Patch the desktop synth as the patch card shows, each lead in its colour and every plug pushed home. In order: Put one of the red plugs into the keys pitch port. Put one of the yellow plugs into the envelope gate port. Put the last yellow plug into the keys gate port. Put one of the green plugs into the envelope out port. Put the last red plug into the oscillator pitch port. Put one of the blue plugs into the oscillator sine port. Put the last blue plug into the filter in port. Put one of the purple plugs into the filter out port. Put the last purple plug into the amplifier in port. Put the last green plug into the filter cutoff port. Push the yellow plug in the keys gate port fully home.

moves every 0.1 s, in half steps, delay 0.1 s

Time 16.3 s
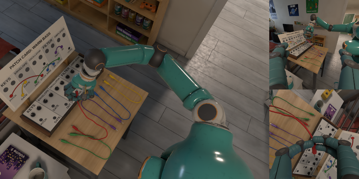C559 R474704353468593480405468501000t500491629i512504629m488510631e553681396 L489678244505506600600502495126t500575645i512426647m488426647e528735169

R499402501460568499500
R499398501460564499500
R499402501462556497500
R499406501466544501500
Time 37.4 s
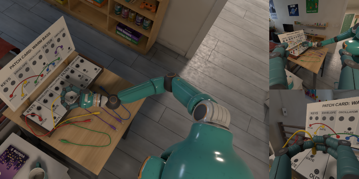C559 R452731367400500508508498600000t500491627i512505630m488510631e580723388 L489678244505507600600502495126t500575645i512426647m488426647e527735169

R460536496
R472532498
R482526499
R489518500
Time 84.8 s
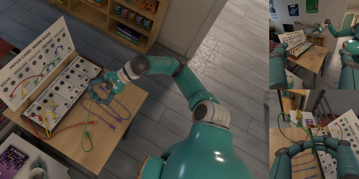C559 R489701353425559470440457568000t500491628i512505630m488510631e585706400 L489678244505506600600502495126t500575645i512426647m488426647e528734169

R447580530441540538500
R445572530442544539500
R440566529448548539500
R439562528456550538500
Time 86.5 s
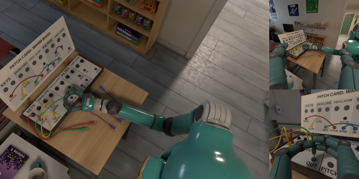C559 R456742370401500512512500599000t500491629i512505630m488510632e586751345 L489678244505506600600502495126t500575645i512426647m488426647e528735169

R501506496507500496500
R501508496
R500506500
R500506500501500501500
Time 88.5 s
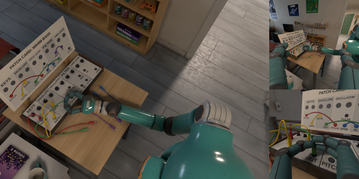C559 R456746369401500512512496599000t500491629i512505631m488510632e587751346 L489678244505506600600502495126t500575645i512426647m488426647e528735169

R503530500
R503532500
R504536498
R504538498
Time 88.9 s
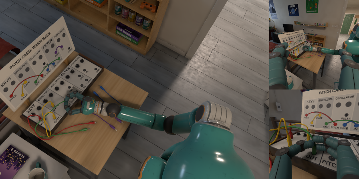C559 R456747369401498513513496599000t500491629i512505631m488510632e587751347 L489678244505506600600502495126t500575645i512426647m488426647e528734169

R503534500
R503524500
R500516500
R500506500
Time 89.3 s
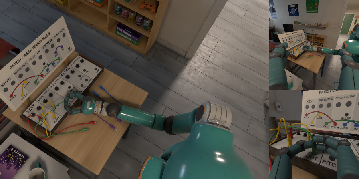C559 R456747369401499513513496599000t500492629i512505631m488510632e587751347 L489679244505506600600501495126t500575645i512426647m488426647e528735169

R500502500
hold
R500502500
hold
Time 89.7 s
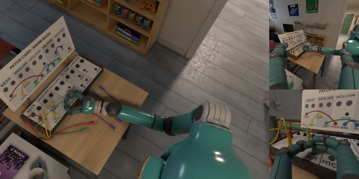C559 R456747369401501512512496599000t500492629i512505631m488510632e587751346 L489678244505506600600502495126t500575645i512426647m488426647e527735169

hold
Rt500516488i500487491m500482489
Rt500507493i500496495m500491493
Rt500495500i500507499m500502497
Rt500490502i500512500m500507499
Rt500490502i500512501m500507499
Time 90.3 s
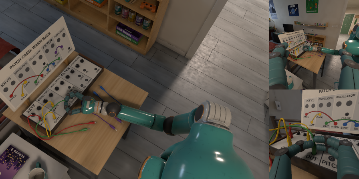C559 R456747369401501512512496599003t500489628i512508630m488511631e587751346 L489678244505506600600502495126t500575645i512426647m488426647e528734169

Rt500492501i500508501m500506500
Rt500498499i500503500m500502500
hold
R506500500t500501500i500499500
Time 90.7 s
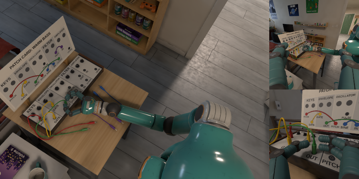C559 R456747369401501512512496599019t500481629i512518631m488517631e587751346 L489678244505506600600502495126t500575645i512426647m488426647e528734169

R515498498
R528498496
R539496493
R549494488499498499500
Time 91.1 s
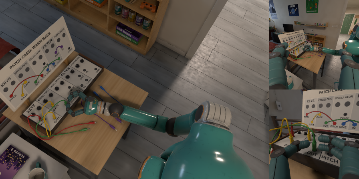C559 R461747368401501512512496599018t500482630i512517631m488517631e590752345 L489678244505506600600502495126t500575645i512426647m488426647e528734169

R559496484497496497500
R564498481495484485500
R561498478496466463500
R551498474499454445500
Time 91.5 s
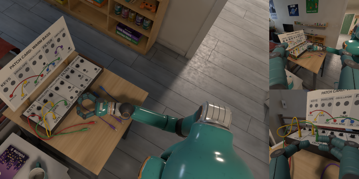C559 R473746364401510504503498600018t500482630i512517631m488517631e602752345 L489678244505506600600502495126t500575645i512426647m488426647e528735169

R540500474507454433500
R530500473517460426500
R526502472523468423500e409426609
R523504475525480420500
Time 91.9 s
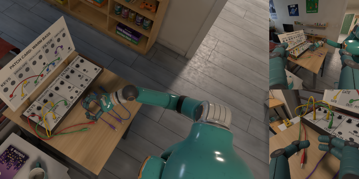C559 R482746357420556478472497596018t500482630i512517631m488517631e601741371 L489678244505506600600502495126t500575645i512426647m488426647e528735169

R519506477525494417500
R516508477522506417500
R513512477523518420500e351430501
R511516480521522430500e374426498
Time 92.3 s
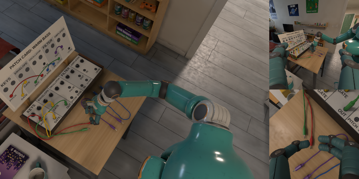C559 R487749352468594488469501595018t500482630i512517631m488517631e574727383 L489678244505506600600502495126t500575645i512426647m488426647e528735169

R508522488518520448500e413442493
R504522493509514470500e453468492
R503514497504506487500e480488495
R501504499
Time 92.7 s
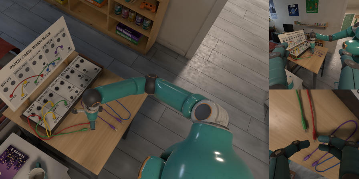C559 R489753350499600500482500598018t500482630i512517631m488517631e554715382 L489678244505506600600502495126t500575645i512426647m488426647e527735169

hold
hold
hold
R492512500e497492503
R485524502499500499500e495484506
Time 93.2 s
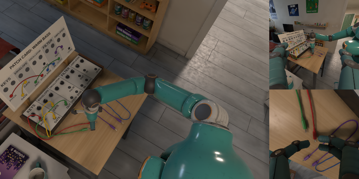C559 R489754349500600500482500598018t500482630i512517631m488517631e554715382 L489678244505506600600502495126t500575645i512426647m488426647e527735169

R483532503e493492502
R485538502499498501500e497504494
R489538500
R493530502
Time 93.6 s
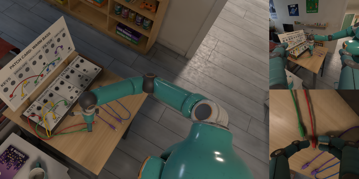C559 R486761350500600500481500598018t500482630i512517631m488517631e552713382 L489678244505506600600501495126t500575645i512426647m488426647e528735169

R499526499
R500518500
hold
hold
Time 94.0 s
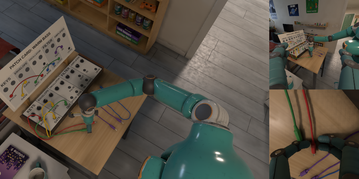C559 R485765350500600499481501598018t500482629i512517631m488517631e553715380 L489678244505506600600502495126t500575645i512426647m488426647e528734169

hold
R499502499
Rt500504500i500496500m500496500
Ri500495500m500495500
Rt500504500i500495500m500495500
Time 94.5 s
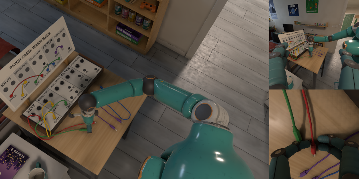C559 R485766350500600499481501598014t500484629i512515631m488515630e553715380 L489678244505506600600501495126t500575645i512426647m488426647e528735169

Rt500503500i500495500m500495500
Rt500503500i500495500m500495500
Rt500499500i500495500m500500501
Rt500498500i500495500m500501500
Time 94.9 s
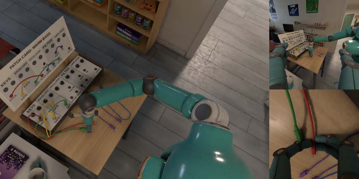C559 R485766350499600499481501598006t500487629i512509630m488511631e553715380 L489678244505506600600502495126t500575645i512426647m488426647e528735169

Ri500495500
Ri500495500
Ri500495500
Rt500501500i500500499
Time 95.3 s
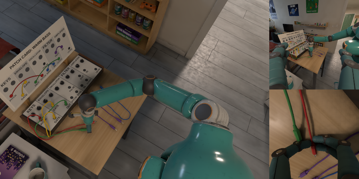C559 R485766350499600499481500598006t500485629i512504630m488512630e553715380 L489678244505506600600502495126t500575645i512426647m488426647e528735169

Rt500509496i500496496m500494497
Rt500515491i500490493m500488494
Rt500516490i500488492m500487493
R500498500t500512493i500490495m500490495
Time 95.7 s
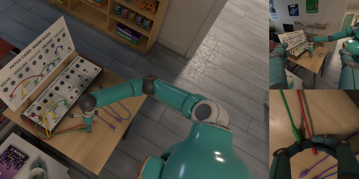C559 R485766350500600499481500598001t500488628i512503629m488510629e553715380 L489678244505506600600501495126t500575645i512426647m488426647e528735169

R499490501m500490495
R499478501t500512493
R496464504i500490494m500489495
R495456509499498501500
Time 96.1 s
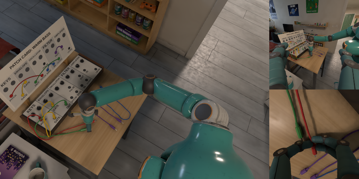C559 R485763350499600500481500598001t500488628i512502630m488510630e553715381 L489678244505506600600502495126t500575645i512426647m488426647e528735169

R492448514498494514500
R488446522495490531500
R486450530489488553500t500514491i500489493m500488493
R484458535486486568500
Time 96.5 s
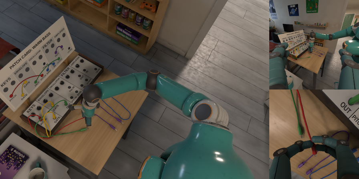C559 R482751354483598497476499597000t500488628i512502630m488510630e556711385 L489678244505506600600502495126t500575645i512426647m488426647e528735169

R482464537483492577500
R476468541480500580500t500516490i500487492m500487493
R472474542479508579500t500517489i500486491m500485492
R470478544479516576500t500518488i500485490m500484491
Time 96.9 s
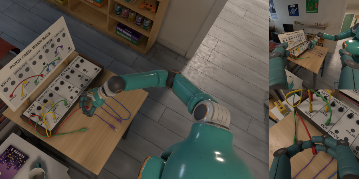C559 R477743362433573485474496596000t500489629i512502630m488510630e581717393 L489678244505506600600502495126t500575645i512426647m488426647e528735169

R469482542479524576500t500518487
R468486541481530573500
R467492538488534568500
R464500535494536562500
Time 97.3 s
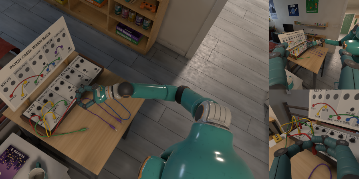C559 R469738372404526494493499600000t500489629i512502630m488509630e599733381 L489678244505506600600502495126t500575645i512426647m488426647e528735169

R466512528499528543500
R468518522501518520500
R477518516
R486520506500502503500
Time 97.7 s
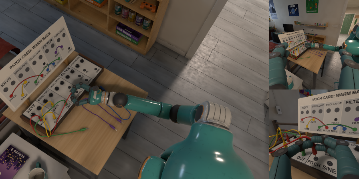C559 R463740378401500511511500599000t500489629i512502630m488509630e595747361 L489678244505506600600502495126t500575645i512426647m488426647e528735169

R493512502
hold
hold
hold
R499504501489502500500
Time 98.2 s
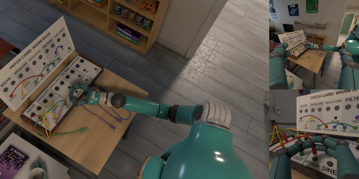C559 R461742379401500511511500599000t500489629i512502630m488509630e593747360 L489678244505506600600502495126t500575645i512426647m488426647e528735169

R499508501480500501500
R499508501486500501500
R500504503
R500504500
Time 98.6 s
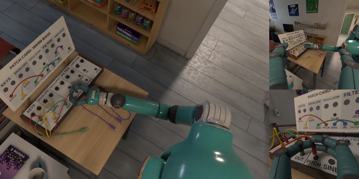C559 R461743379401500512512509599000t500489629i512502630m488509630e593747360 L489678244505506600600501495126t500575645i512426647m488426647e528735169

R500506500
R500508500
R500510500
hold
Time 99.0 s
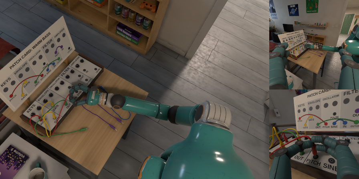C559 R461744379401500512512509599000t500489629i512502630m488509630e593747360 L489678244505506600600502495126t500575645i512426647m488426647e528735169

hold
R500504500
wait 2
R500508500
R500510500
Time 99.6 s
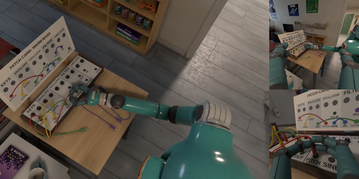C559 R461745379401500512512509599000t500489629i512502630m488509630e593747360 L489678244505506600600501495126t500575645i512426647m488426647e528735169

R500512500
R500518500
R503524500
R503530500
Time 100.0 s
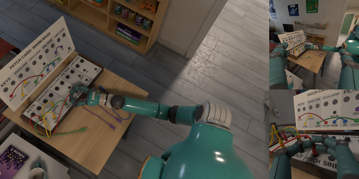C559 R461746379401499512512509599000t500489629i512502630m488509630e593747360 L489678244505506600600502495126t500575645i512426647m488426647e528735169

R503530500
R504538498
R503540500
R503538500
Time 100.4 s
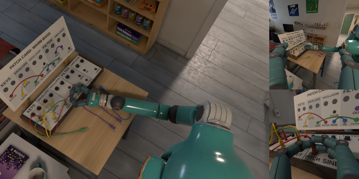C559 R461747379401497512512509599000t500489629i512502630m488509630e593747360 L489678244505506600600502495126t500575645i512426647m488426647e528735169

R501530499
R500520500
R500512500
R500506500
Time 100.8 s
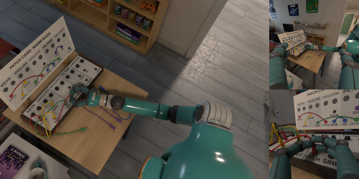C559 R461747379401499512512509599000t500489629i512502630m488509630e593747360 L489679244505506600600501495126t500575645i512426647m488426647e528735169

R499504499
hold
hold
hold
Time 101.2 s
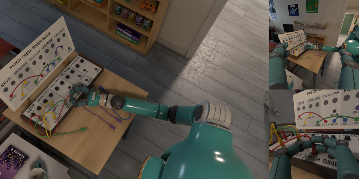C559 R461747379401500512512509599000t500489629i512502630m488509630e593747360 L489678244505506600600502495126t500575645i512426647m488426647e527735169

hold
Rt500513491i500492493m500489493
Rt500502498i500505498m500499498
Rt500494501i500513500m500507500
Rt500492501i500515500m500507500
Rt500492501i500512501m500507500
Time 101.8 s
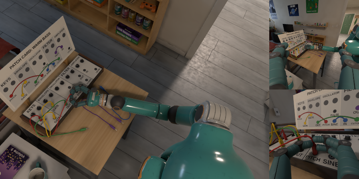C559 R461747379401500512512509599005t500488629i512507629m488512630e593747360 L489678244505506600600502495126t500575645i512426647m488426647e527734169

Ri500505501m500503501
R500500500t500499500
R503500500t500501500
R511500500m500499500
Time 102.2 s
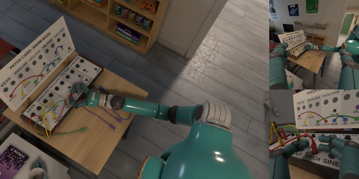C559 R461747379401500512512509599020t500480630i512517631m488518631e593747360 L489678244505506600600502495126t500575645i512426647m488426647e527735169

R523498499
R537490499
R547484500
R554474504508500494500
